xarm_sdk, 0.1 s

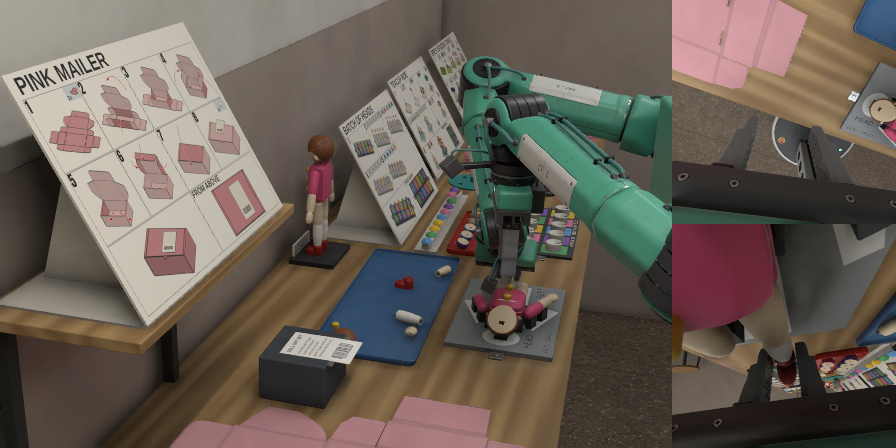R 395 -159 46, -13 -69 -71, 98 -18 0, 24. L 436 295 256, -1 0 -100, 1 -100 0, 54. Base. Camera 538 1589 773, 11 -93 -34, -99 -12 1
right.set_servo_cartesian([395.3, -159.1, 46.0, -179.9, 44.7, 80.0])
right.set_gripper_position(185)
left.set_servo_cartesian([435.8, 295.0, 256.3, 179.9, 0.3, 0.6])
left.set_gripper_position(414)
base.move(0.0, 0.0, 0.0)

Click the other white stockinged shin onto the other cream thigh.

right.set_servo_cartesian([395.5, -159.2, 51.7, -179.8, 44.8, 80.0])
left.set_servo_cartesian([436.1, 295.1, 256.1, 179.9, 0.3, 0.6])
base.move(0.0, 0.2, 0.0)
